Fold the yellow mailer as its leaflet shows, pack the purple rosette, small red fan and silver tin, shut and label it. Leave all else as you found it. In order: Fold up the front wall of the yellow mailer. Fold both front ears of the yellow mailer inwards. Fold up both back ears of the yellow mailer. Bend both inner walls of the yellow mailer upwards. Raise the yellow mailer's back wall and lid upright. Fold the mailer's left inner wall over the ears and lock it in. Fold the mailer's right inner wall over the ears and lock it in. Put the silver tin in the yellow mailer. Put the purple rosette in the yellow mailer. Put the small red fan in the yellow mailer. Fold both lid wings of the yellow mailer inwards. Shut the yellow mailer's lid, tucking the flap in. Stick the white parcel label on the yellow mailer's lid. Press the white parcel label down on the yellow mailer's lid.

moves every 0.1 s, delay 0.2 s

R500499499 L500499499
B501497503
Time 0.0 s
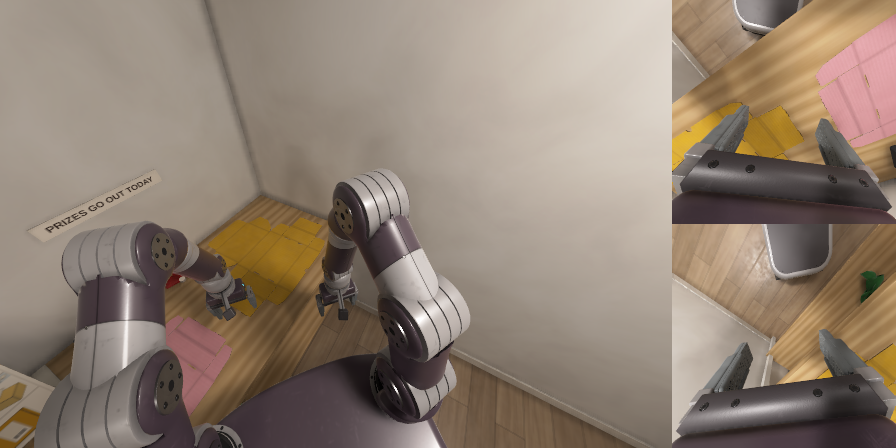C545 R498673332500600499406500466094e509549313 L418675331500600499406500466094e428558296

B505491511
B509482523
B514472534
B519464544
B524457553
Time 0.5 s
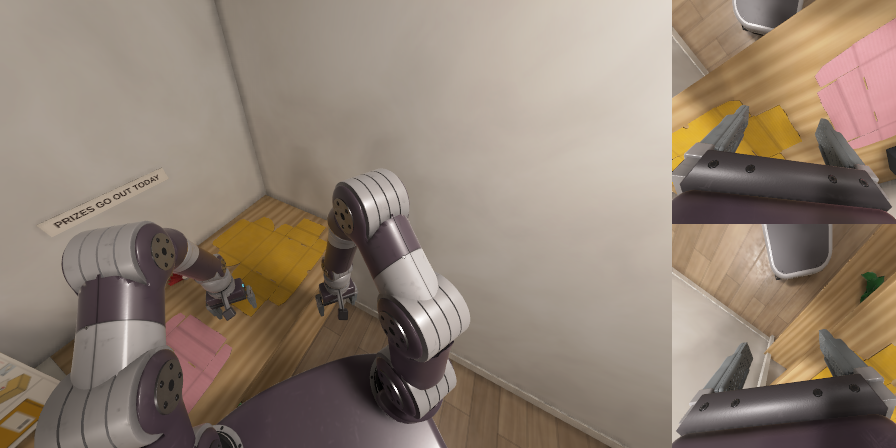C545 R499673332501600499406500466094e510549314 L419675332501600500406500466094e429558298

B527451560
R500500500 L500500500 B530445567
B532443572
B533441574
B533440574
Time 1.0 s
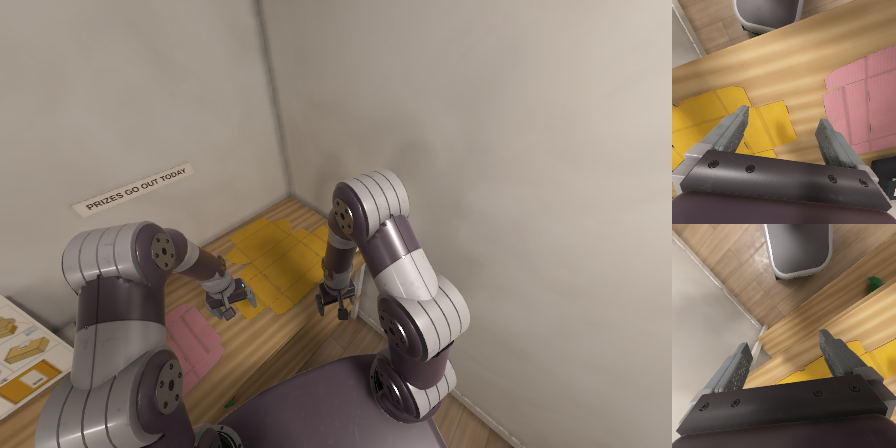C545 R498673332500600499406500466094e509549314 L418675331500600500406500466094e428558297

B533441573
B532443571
B529448566
B526453559
B523458552
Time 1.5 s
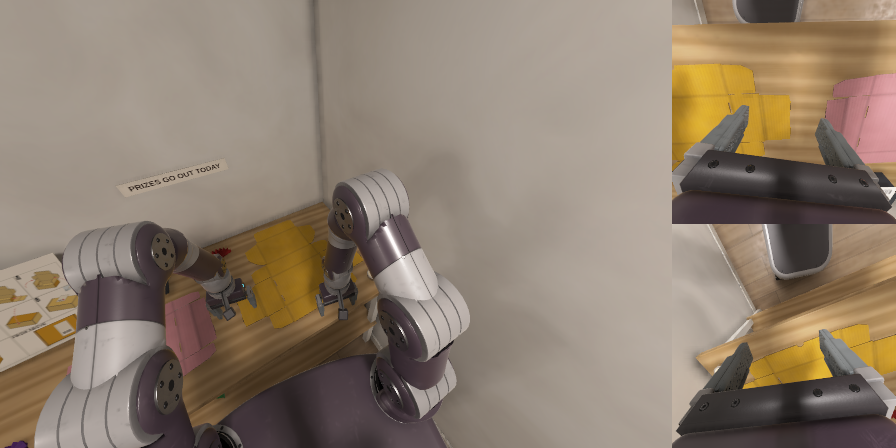C545 R498673331500600499406500466094e508549312 L418675331500600499406500466094e427558296

B518465543
B513474532
B509483521
B504492510
hold
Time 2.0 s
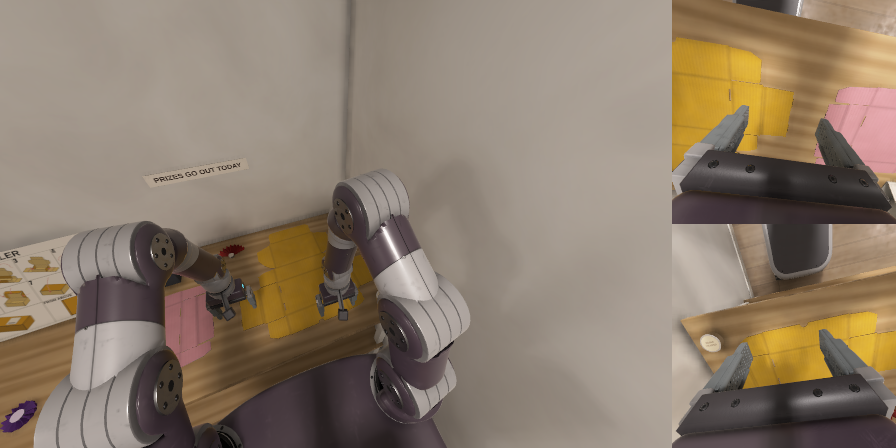C545 R498673331500600499406500466094e508549312 L417675330500600499406500466094e427558295

hold
hold
hold
hold
R490509512499487505460 L518508499500513500460
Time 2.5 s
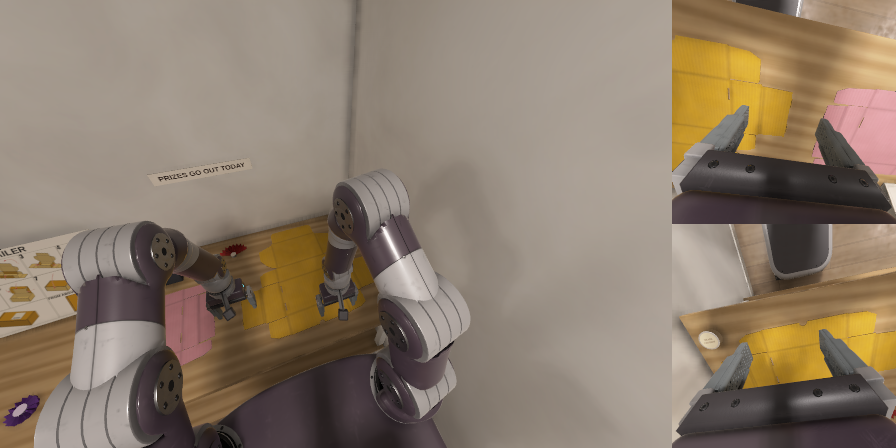C545 R498673332500600499406500466094e509549313 L418675331500600499406500466094e428558297

R478518523498474510460 L536517497500525500460
R472523530498467512460 L546522497499532499460
R468526534500462515460 L552525496499537499460
R465528536502458518460 L556528496499540499460
R464528537504458520481 L558529495499542498481
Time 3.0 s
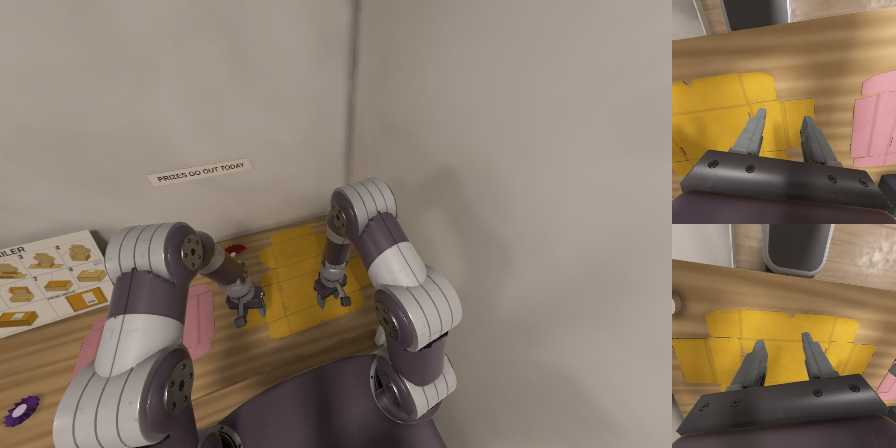C545 R487682344485599493432484429019e508562323 L436684330500600498400500510020e438563302

R463527538507459521500 L559528496500542497500
R463527539510460522500 L558528496500542497500
R463527538512461523500 L557528495500541497500
R464527536513463523500 L556527495500540497500
R470523530513469520500 L548523496500534497500
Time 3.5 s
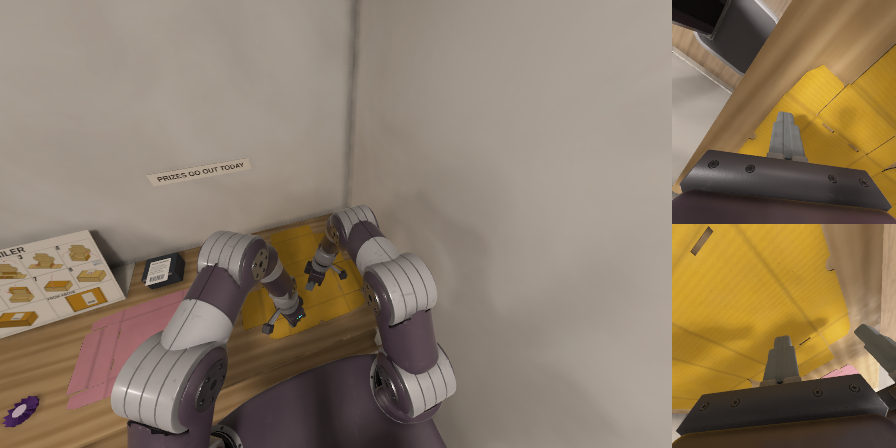C545 R469696362460590483499481402000e507584334 L463698328501600496430503571000e455574307

R483512517509483513500 L528513498500520498500
R493503506504494505500 L511504498500508499500
hold
hold
L499499500
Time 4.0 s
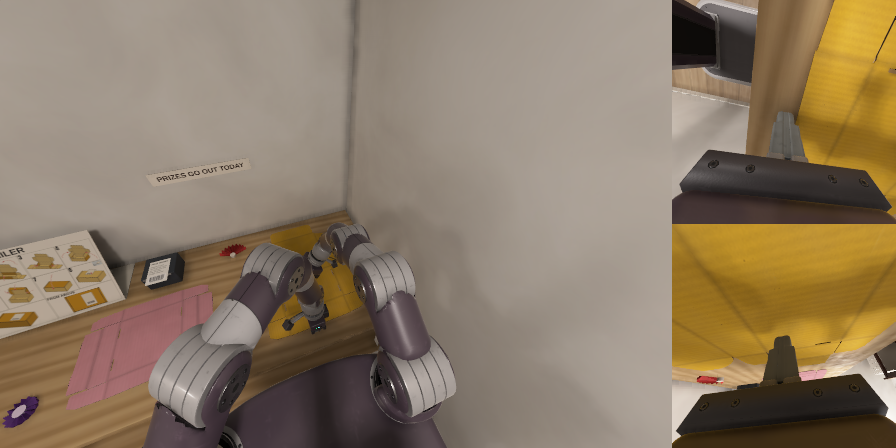C545 R459704373447582478537500407000e506606342 L479706326501600495464505593000e469583307

hold
hold
hold
L499498498
R499498497
hold
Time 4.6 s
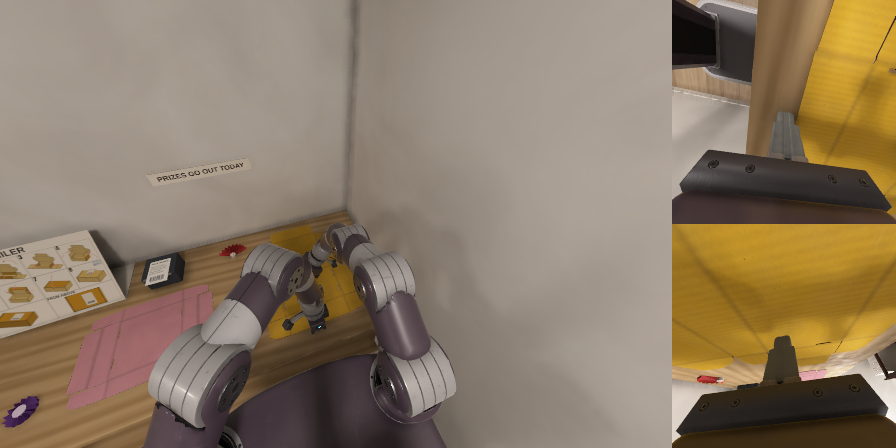C545 R459704373447582479537500407000e506606341 L479706327501600495463505593000e469583307

R500499499
hold
L500500499
R496505500 L500504498
R493513501 L499509497
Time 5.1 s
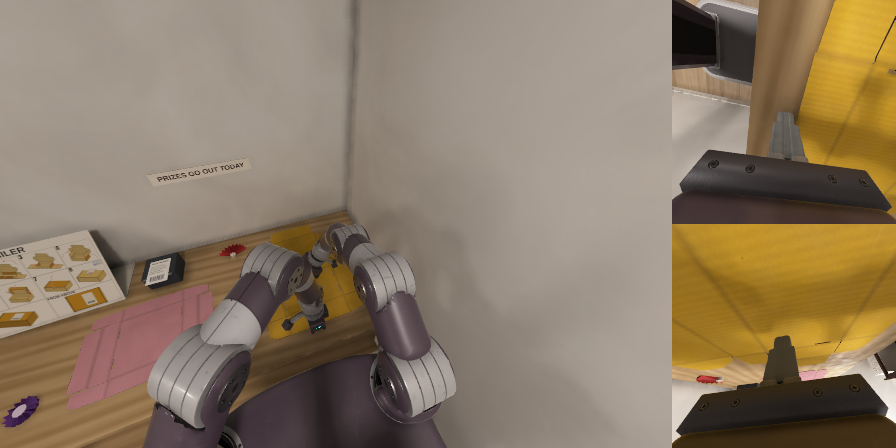C545 R459704373447582479537500407000e506606341 L479706327501600495463505593000e469583307

R494514501500501500500 L498512497
R497510500 L498512497500501500500
R499507499 L498511498
R500508498 L498510500
R500509498500500500500 L499507502
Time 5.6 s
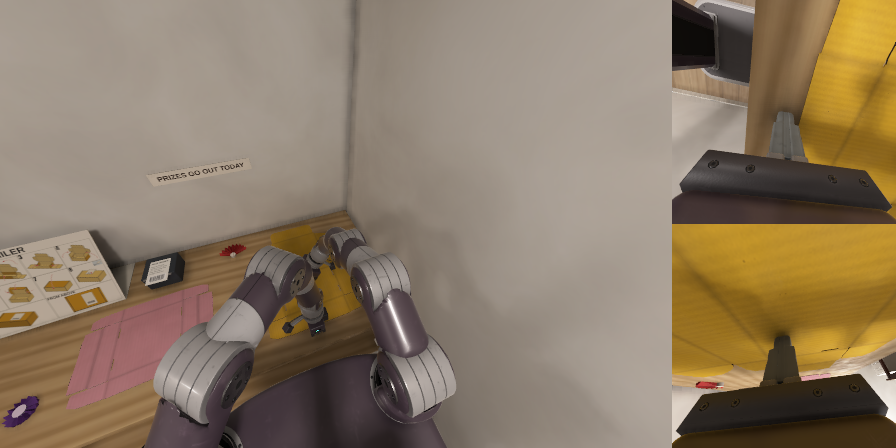C545 R457709374447582479536500407000e505611342 L479712326501600495464506593000e470588309

hold
hold
R500510498 L494505513
R500511498 L491503522
L491500520
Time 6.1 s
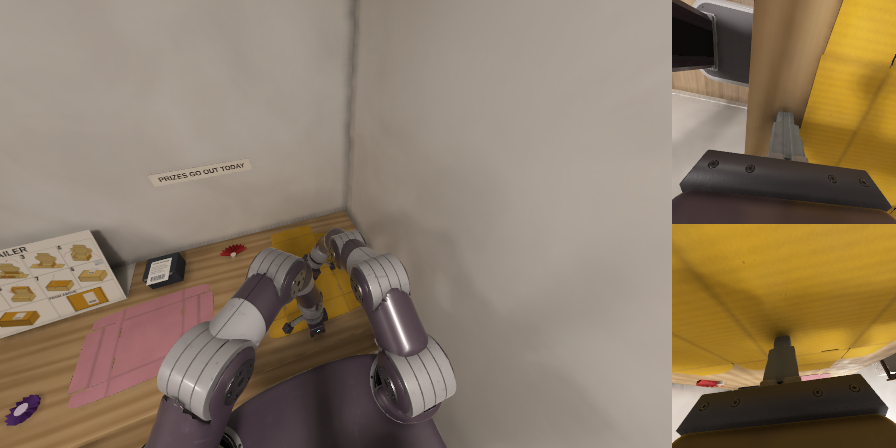C545 R456709376446582480536501407000e505613344 L478712327501600495465505593000e468589311

R500512498 L494496511
L496487510
R500512494 L497479509
L496476512
L495477514
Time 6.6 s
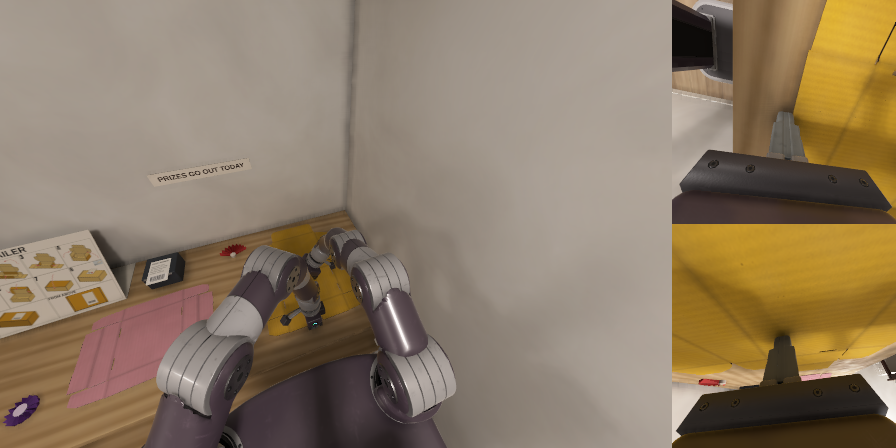C545 R456709376445581480536502407000e505612344 L476709332502600493465507593000e466586311

L494479517
L495485515
L502504496
L507522476
L494528473
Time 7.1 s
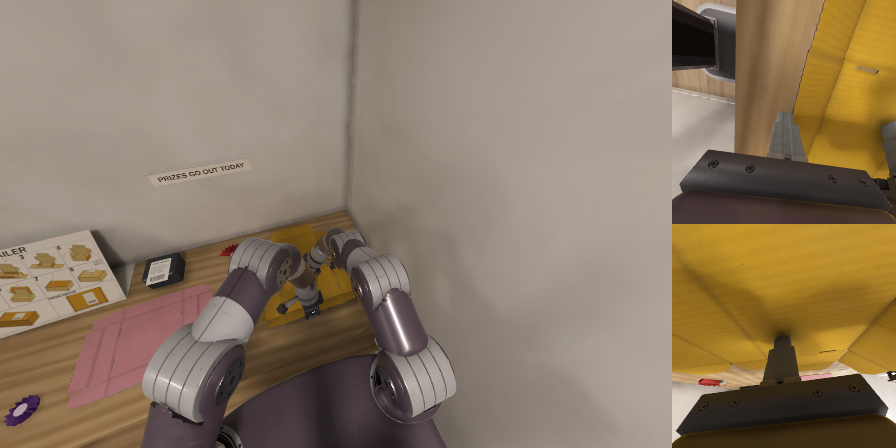C545 R456709376446582481536502407000e505612344 L475700336501600493465507593000e464582310

L477526481
L477515498
L486502511
L493482515
L494468516501500500500
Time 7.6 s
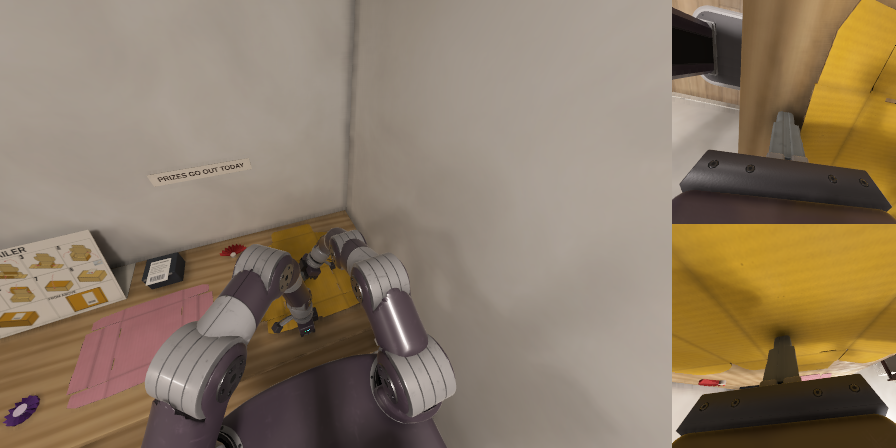C545 R456709376446582480536501407000e505612343 L470711327502600495464505593000e463588311

L490467527504499501500
L486475537507499502500
L483485544509500503500
L483497545509500503500
L485509539509500503500
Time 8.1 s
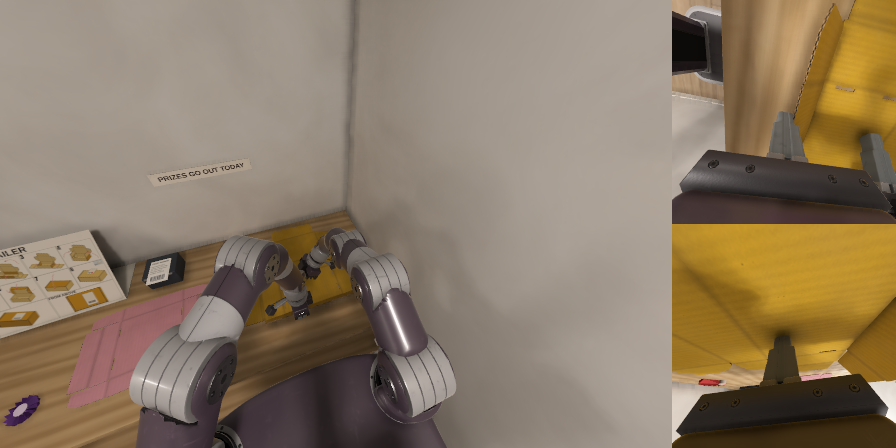C545 R456709376445582481536502407000e505612344 L465699339500600499464501593000e458579311

L488518530509500504500
L492522520509500504500
L495522513509500503500
L497520507
L498521506
